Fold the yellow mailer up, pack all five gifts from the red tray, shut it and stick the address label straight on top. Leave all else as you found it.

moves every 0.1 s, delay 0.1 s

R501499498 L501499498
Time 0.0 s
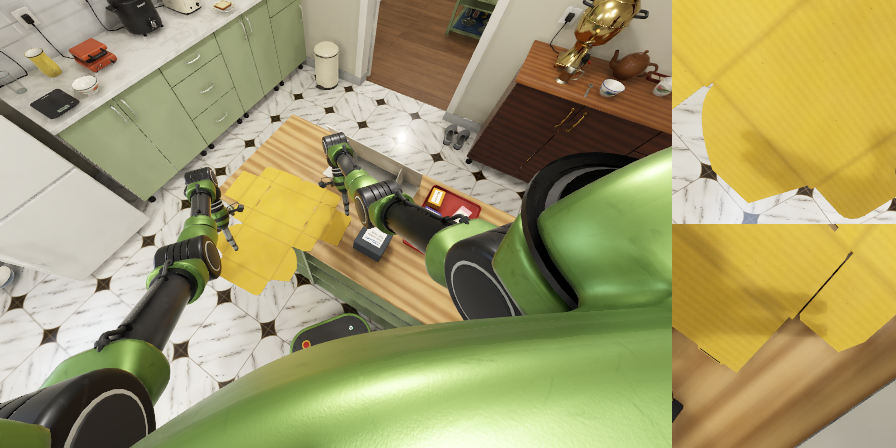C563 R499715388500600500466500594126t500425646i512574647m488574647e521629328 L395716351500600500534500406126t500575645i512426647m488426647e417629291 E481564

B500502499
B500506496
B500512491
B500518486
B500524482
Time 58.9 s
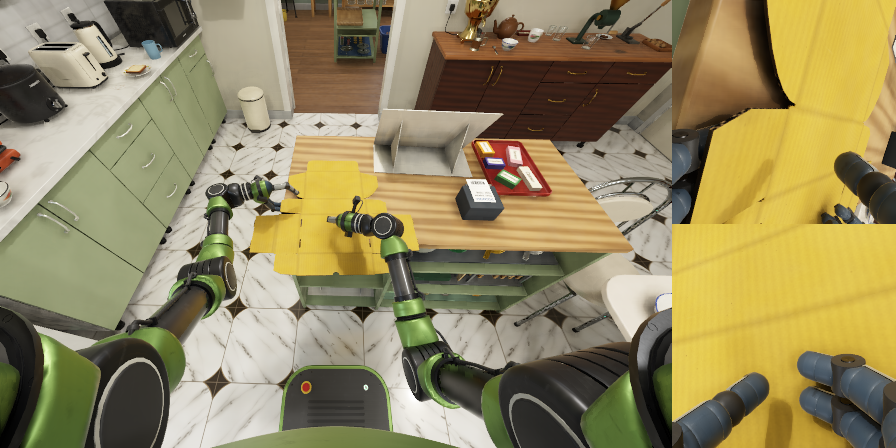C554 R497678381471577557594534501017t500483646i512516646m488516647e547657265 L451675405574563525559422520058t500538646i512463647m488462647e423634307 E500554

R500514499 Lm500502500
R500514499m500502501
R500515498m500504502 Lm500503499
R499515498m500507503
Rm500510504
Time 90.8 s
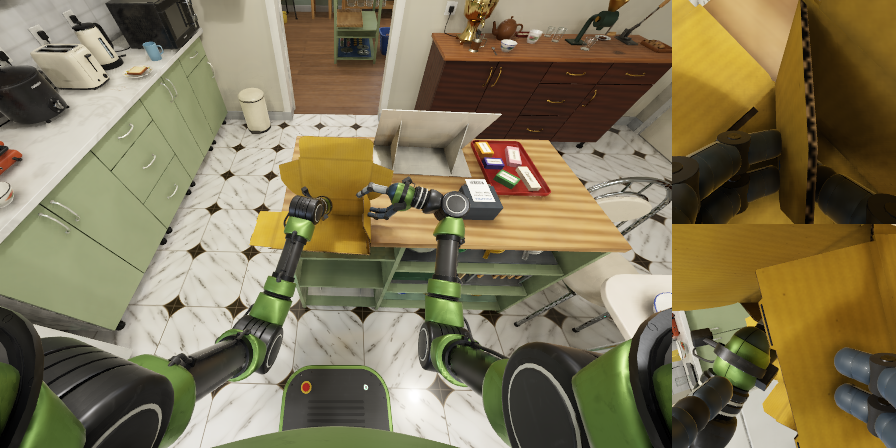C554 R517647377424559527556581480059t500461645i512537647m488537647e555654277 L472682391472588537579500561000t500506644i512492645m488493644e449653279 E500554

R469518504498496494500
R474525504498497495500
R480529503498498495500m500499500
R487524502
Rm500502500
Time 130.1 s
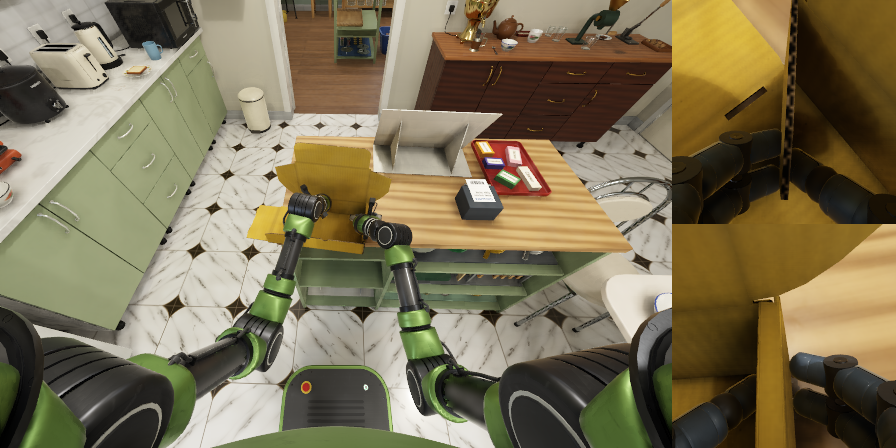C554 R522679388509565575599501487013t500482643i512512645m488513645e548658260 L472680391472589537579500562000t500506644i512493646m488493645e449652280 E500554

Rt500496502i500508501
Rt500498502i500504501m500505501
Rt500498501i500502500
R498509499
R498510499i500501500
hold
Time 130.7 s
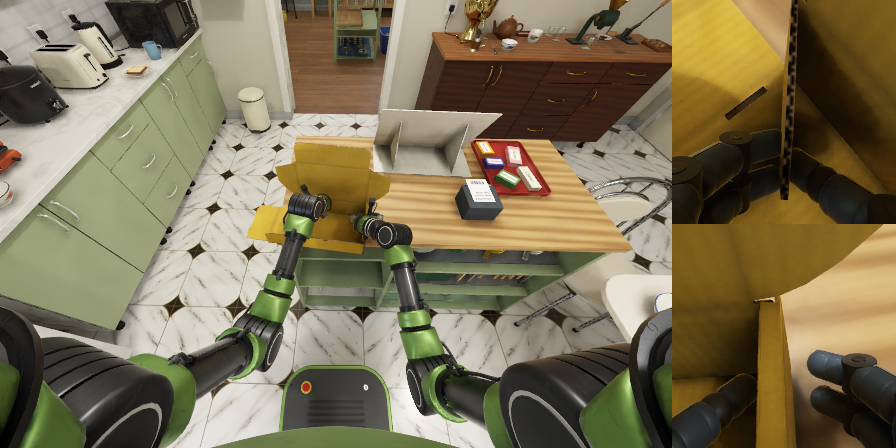C554 R522679388509565575599501487029t500476645i512522646m488522647e548658260 L472680391472589537579500562000t500506644i512493646m488493645e449652280 E500554

hold
hold
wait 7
R500509499503502495500
R501509499503502492500
R502510499503502490500
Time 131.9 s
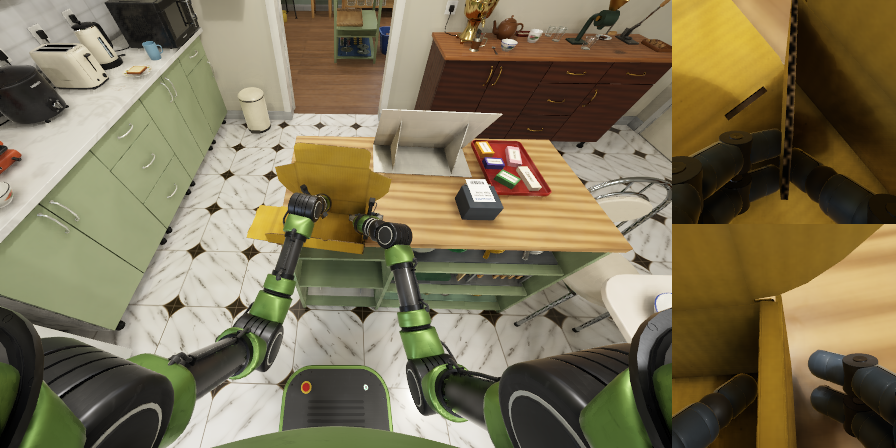C554 R521679388509566575599501488030t500476645i512522647m488522647e548658260 L472680391472589537579500562000t500506644i512493646m488493645e449652280 E500554

R502510499503502489500
R503511499503502489500
R503512499503502489500
R502513499503501491500
hold
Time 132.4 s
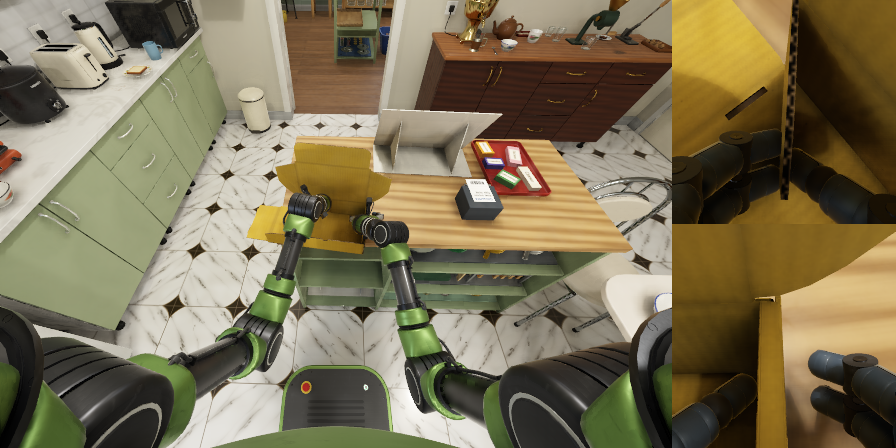C554 R523679388516565574599489487030t500476645i512522647m488523647e547658262 L472680391472589537579500562000t500506644i512493646m488493645e450652280 E500554

hold
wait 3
R500513500505502497500
hold
hold
R499511499505502500500t500504500i500496500m500496500 L501501499500500500500t500481490i500519491m500520489
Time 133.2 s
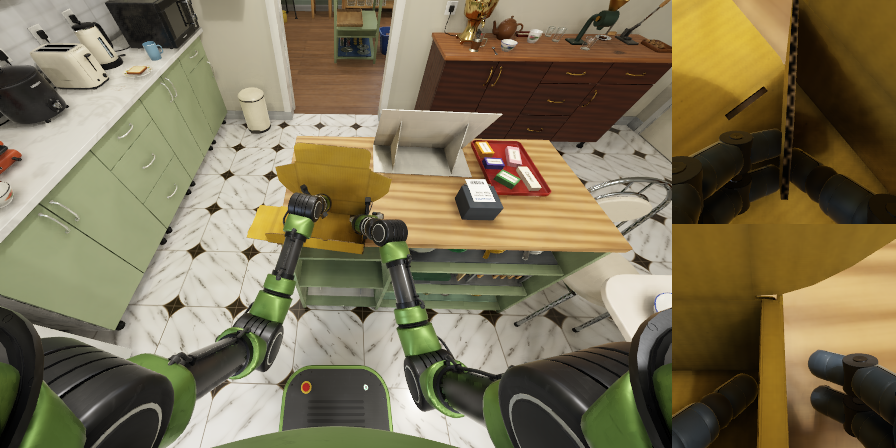C554 R523679388518566573598486488030t500476645i512522647m488523647e547657263 L472680391472589537579500562000t500506644i512493646m488493645e450652280 E500554

R498510499506503504500i500495500m500495500 L501498499t500493497i500507497m500507497
R497508499506503507500t500504500m500495500 L502488497t500501500i500499500m500499500
R497507498507503508500t500504500i500495500m500495500 L503477494t500502500i500498500m500498500
R497506498506502507500t500504500i500495500m500495500 L505464492t500503500i500497500m500497500
R497506498506502505500t500504500i500495500m500495500 L507456491t500504499i500497499m500496499
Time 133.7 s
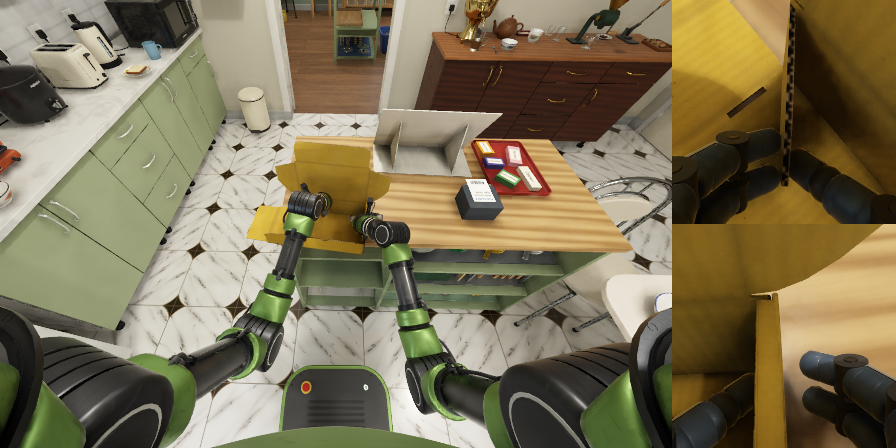C554 R522679387513566574599496487019t500481645i512517647m488517647e547658261 L472676389472589537579500562001t500509645i512490646m488491646e450652279 E500554

Rt500504500i500495500m500495500 L508451490t500513500i500487500m500487500
R498506498t500504500i500495500m500495500 L507449489t500521501i500476500m500479501
Rt500505500i500495500m500495500 L500455488500503498500t500525501i500475500m500476501
Rt500499500i500495500m500494500 L490464488499507494500i500483500m500482501
Ri500495500m500494500 L474474483498514487500i500492500
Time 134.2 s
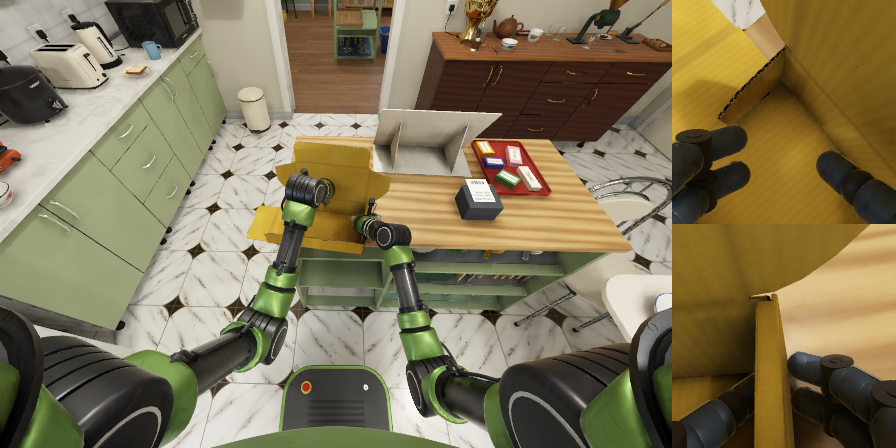C554 R521679387510565575599501486009t500485646i512511647m488511647e548658259 L475659386472589537579499561038t500528645i512471646m488473646e452651282 E500554

Rt500506498i500496498m500495498 L460479477498521480500
Rt500520491i500488494m500487493 L449483470497527474500
Rt500531483i500480489m500479488 L444486465497529469500t500501500
Rt500532480i500477487m500476486 L444491460495526467500
Rt500531481 L447497455492521467500
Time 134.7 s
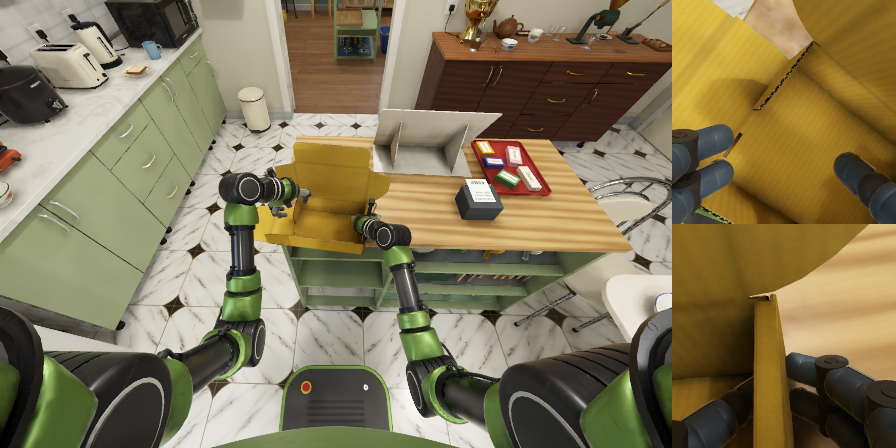C554 R521679387510565575599501486004t500487645i512508646m488508646e548658259 L461650377508593537590478537057t500538645i512463646m488463647e440653279 E500554

Rt500530482 L451507450489516467500
L456518448486513468500
L469531455485511471500
L484541466486509475500
L496545481489507482500
